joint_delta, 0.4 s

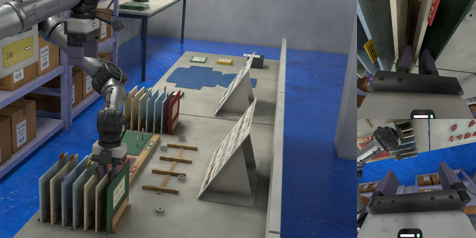R joints 106 60 -82 119 108 -105 62, 420 -280 540, 0 0 -100, 0 -100 0, 94. L joints 57 -8 -84 68 56 -87 -14, 454 -156 148, -1 0 -100, 100 2 -1, 25. Torso joints 497. Base. Camera 922 -1574 862, -17 93 -33, 98 20 6

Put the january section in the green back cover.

L499501499504499498504500 B500500500
